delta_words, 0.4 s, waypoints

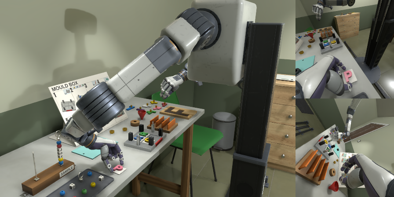R 96 420 1387, -56 83 1, -50 -33 -80, 15, tips 15 32 125, 24 61 125, 6 62 125, -10 40 66, -22 39 60. L -120 554 898, 39 88 -26, -54 0 -84, 29, tips 15 -16 124, 16 -77 125, 6 -44 74, -10 -40 66, -21 -39 60. Base. Camera 574, 0 30 95, 100 -1 0

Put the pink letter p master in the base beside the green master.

R right 0t500500500i500500500m500500500r500500500l500500501 L left 1 down 6 tipaway 0 close 3t500495500i499503500m500500500r500500500l500500499 B500500500
